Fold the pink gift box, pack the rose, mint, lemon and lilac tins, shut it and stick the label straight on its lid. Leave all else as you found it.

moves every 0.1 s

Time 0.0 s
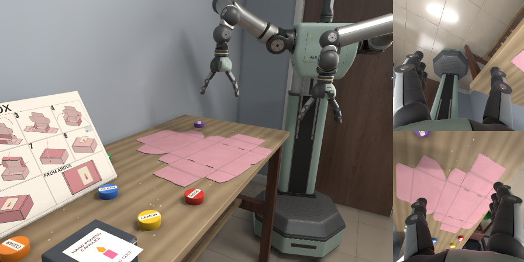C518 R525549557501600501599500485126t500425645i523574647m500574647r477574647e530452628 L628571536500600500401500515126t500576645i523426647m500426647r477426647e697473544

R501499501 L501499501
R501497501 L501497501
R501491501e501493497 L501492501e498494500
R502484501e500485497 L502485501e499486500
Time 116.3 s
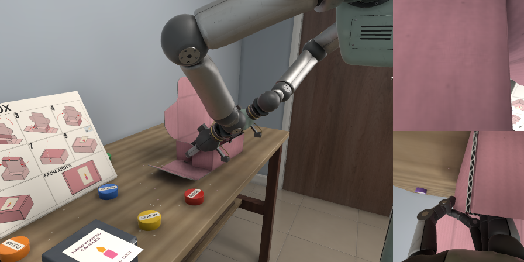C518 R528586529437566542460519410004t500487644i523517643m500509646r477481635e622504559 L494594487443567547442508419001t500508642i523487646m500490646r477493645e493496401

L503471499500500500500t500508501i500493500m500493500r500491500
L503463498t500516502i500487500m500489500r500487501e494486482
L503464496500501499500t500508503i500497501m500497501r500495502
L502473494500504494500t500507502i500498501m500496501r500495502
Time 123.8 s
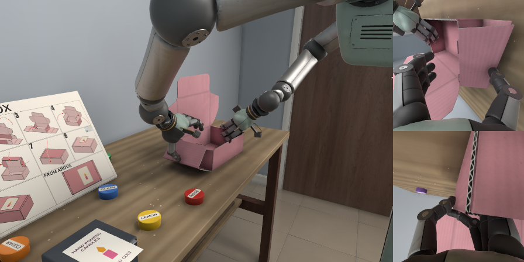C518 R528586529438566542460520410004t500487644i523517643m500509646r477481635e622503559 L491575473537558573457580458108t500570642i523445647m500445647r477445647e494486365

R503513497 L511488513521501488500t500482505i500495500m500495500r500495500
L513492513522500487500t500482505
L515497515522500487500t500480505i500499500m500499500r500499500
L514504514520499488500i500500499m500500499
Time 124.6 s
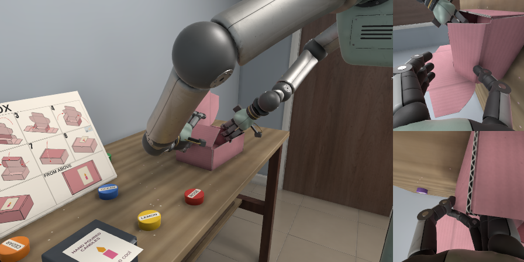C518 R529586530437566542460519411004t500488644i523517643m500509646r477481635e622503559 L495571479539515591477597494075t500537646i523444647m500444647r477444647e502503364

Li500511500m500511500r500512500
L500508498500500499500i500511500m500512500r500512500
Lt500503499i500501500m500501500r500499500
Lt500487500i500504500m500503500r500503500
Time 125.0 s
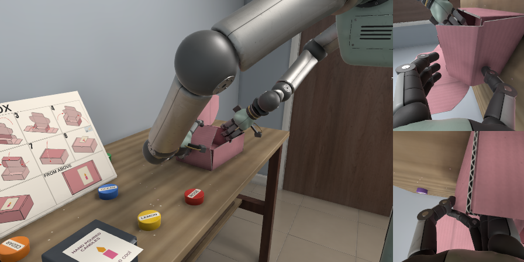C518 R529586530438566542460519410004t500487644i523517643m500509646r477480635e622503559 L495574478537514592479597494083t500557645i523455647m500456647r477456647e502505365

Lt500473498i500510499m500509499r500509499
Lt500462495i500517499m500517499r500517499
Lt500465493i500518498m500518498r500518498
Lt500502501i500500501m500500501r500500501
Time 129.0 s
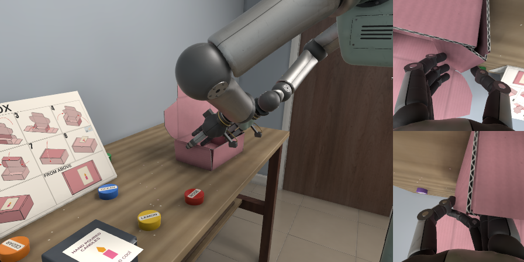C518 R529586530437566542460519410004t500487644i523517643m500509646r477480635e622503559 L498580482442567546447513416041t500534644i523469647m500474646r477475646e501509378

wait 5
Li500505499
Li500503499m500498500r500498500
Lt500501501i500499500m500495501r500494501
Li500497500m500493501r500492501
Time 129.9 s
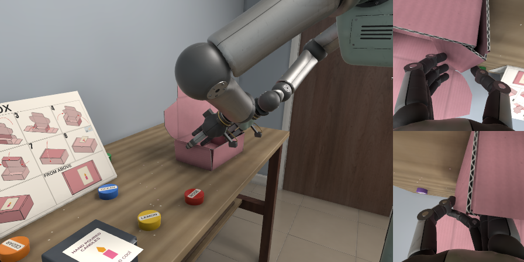C518 R529586530437566542460519410004t500487644i523517643m500509646r477480635e622503559 L498580482442567546447513416043t500534644i523469647m500473646r477474646e501509378

L499501500i500497500
Lm500496500r500496500
Lt500498500i500500499m500503500r500503500
L498502499t500495500i500501500m500507500r500507500
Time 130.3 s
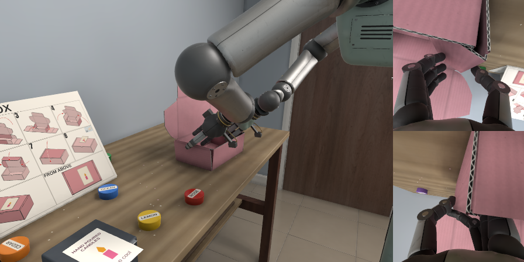C518 R529586530438566542460519410004t500487644i523517643m500509646r477480635e622503559 L498580482442567546447512416049t500535645i523467647m500468647r477468647e501509379

L496503498499500501500t500495500i500501500m500505500r500505500
L496503498t500495500i500500501m500505500r500505500
Lt500494500i500501500m500505500r500505500
Lt500494500i500501500m500505500r500505500
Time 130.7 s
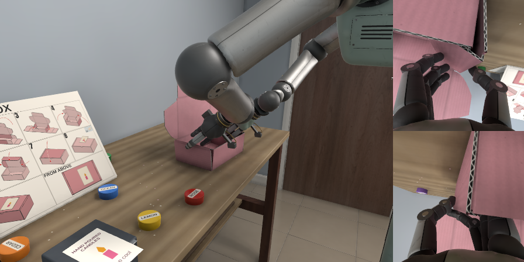C518 R529586530437566542460519410004t500487644i523517643m500509646r477480635e622503559 L497581482442567546447512416035t500528645i523464647m500476647r477475647e501509378

Lt500494500i500501500m500505500r500505500
L498502500t500494500i500501500m500505500r500505500
Lt500494500i500501500m500505500r500505500
Lt500494500i500501500m500505500r500505500
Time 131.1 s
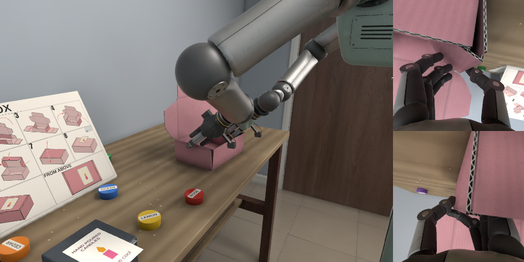C518 R529586530437566542460519410004t500487644i523517643m500509646r477480635e622503559 L497581482442567546447512416024t500522645i523463646m500481647r477481647e501509378

Lt500497500i500501500m500505500r500505500
Lt500500499i500501500m500505500r500505500
Li500501500m500505500r500505500
Lm500502500r500505500
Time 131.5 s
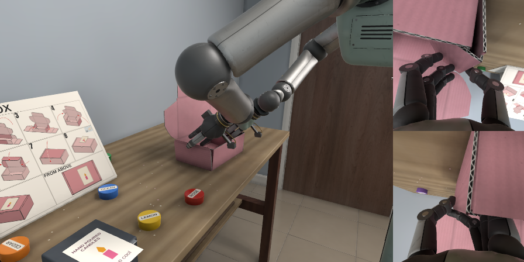C518 R529586530437566542460519410004t500487644i523517643m500509646r477480635e622503559 L497581482442567546447512416019t500522645i523462646m500485647r477487647e501509378

Lm500500499r500505500
Lr500505500
Lr500505500
Lr500506500
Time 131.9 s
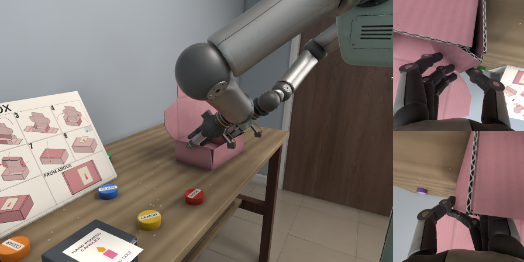C518 R529586530437566542460519410004t500487644i523517643m500509646r477480635e622503559 L497581482442567546447511416020t500522645i523462646m500485646r477492647e501509378

Lt500495499i500503500m500502500r500503499
hold
hold
hold
Lm500502499
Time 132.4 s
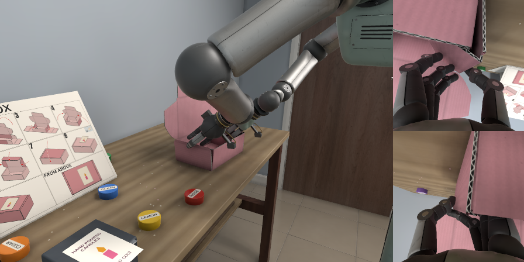C518 R529586530437566542460519410004t500487644i523517643m500509646r477480635e622503559 L497581482441567546447511416018t500520644i523462646m500485647r477494646e501509378

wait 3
Li500503500
Lt500495498i500505500m500504499r500501499
Lt500494498m500505499r500502499
L500503500t500493498i500506500
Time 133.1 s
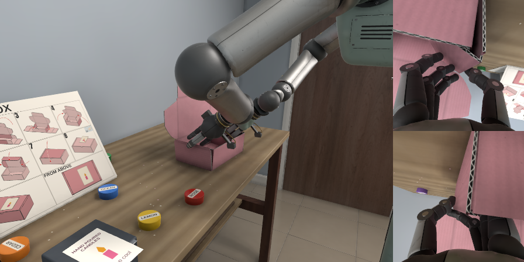C518 R529586530437566542460519410004t500487644i523517643m500509646r477480635e622503559 L497581482441567546447512416017t500520644i523463647m500485646r477495645e501509378

L500505500t500492498m500505499
L499507499t500494498
L499507499t500494498
L499506499t500495498r500501499
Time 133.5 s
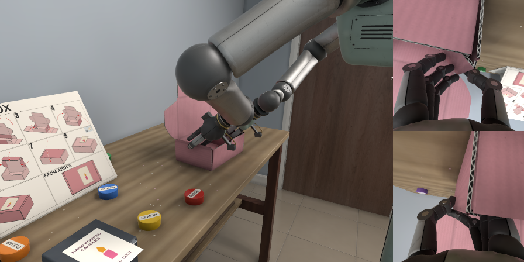C518 R529586530437566542460519410004t500487644i523517643m500509646r477480635e622503559 L497582482442567546447512416014t500516643i523468647m500484647r477496645e501510379

Lt500495498i500502499m500507498
Lt500495498r500502499
Lt500495498
L499503499t500492497i500503499m500510497r500505499
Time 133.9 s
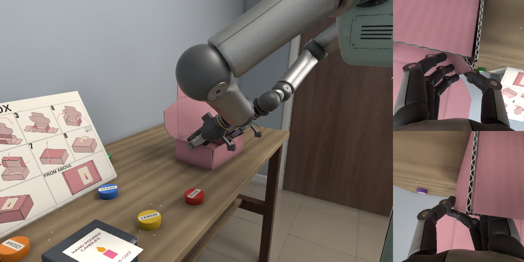C518 R529586530437566542460519410004t500487644i523517643m500509646r477480635e622503559 L497583482442567546447512416012t500514642i523470646m500485647r477496645e501510379

L499505499498501501500i500503500
L499508499497502502500t500491497i500504500m500511497
L498511499496502502500t500493498i500501500m500509497r500504499
L498513498496502502500t500496499i500499500m500506498r500503499
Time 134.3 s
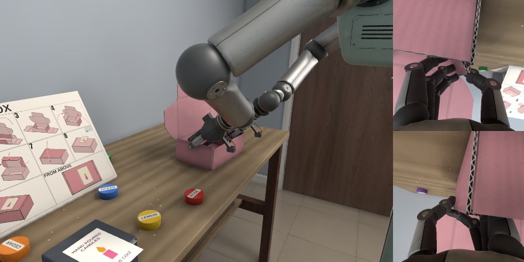C518 R529586530437566542460519410004t500488644i523517643m500509646r477481635e622504559 L497583482441566546444508417008t500513642i523473645m500487646r477495645e501510381

L498514497496503502500t500499500i500497500m500503499r500503499
L498516496496503501500t500500501i500496501r500502500
L498515496495503501500t500500501
L497514495495502501500t500500501
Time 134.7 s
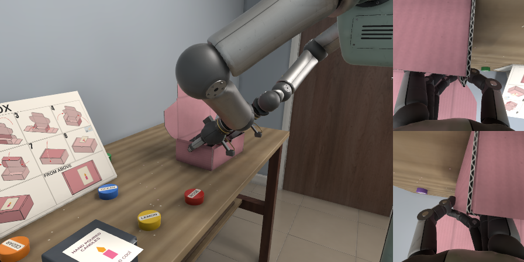C518 R529586530437566542460519410004t500488644i523517643m500509646r477481635e622504559 L497586483441566547440502420013t500516644i523469646m500485646r477493647e501510382

L497514495496502502500i500498500m500505499r500504499
L497515494496502502500t500500499r500504499
L496515494t500500499m500505499r500504499
L496514493497500500500
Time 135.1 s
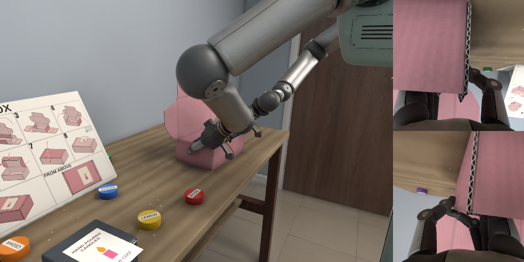C518 R529586530437566542460519410004t500488644i523517643m500509646r477481635e622504559 L497589483441566547437499422015t500517644i523467646m500484647r477491647e501510384

L496511493t500499500
hold
L496508494
hold
L496508493m500505499
